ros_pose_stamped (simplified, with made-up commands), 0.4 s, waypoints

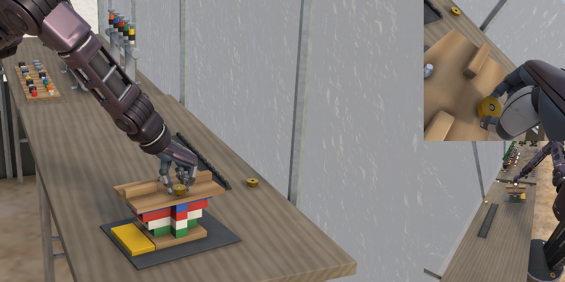R 309 -509 127, 0 1 -100, 98 -20 0, 11, tips 10 24 104, 14 57 105, 5 37 57, -8 34 51, -17 33 46. Base. Camera -357 -1494 676, 57 75 -35, 80 -60 2
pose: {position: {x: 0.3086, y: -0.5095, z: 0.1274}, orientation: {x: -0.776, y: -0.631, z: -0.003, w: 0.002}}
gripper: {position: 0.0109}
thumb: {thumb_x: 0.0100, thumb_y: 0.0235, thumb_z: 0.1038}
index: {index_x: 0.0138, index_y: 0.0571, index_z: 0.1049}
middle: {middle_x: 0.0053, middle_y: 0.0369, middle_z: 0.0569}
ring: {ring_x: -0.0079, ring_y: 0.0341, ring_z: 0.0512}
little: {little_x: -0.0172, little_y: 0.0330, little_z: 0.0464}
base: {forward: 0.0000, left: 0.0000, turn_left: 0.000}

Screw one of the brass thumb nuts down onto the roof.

pose: {position: {x: 0.3097, y: -0.5101, z: 0.1279}, orientation: {x: -0.975, y: -0.221, z: -0.003, w: -0.002}}
gripper: {position: 0.0000}
thumb: {thumb_x: 0.0165, thumb_y: 0.0418, thumb_z: 0.0980}
index: {index_x: 0.0159, index_y: 0.0382, index_z: 0.0988}
middle: {middle_x: 0.0053, middle_y: 0.0369, middle_z: 0.0541}
ring: {ring_x: -0.0085, ring_y: 0.0350, ring_z: 0.0480}
little: {little_x: -0.0172, little_y: 0.0329, little_z: 0.0441}
base: {forward: 0.0000, left: 0.0001, turn_left: 0.000}
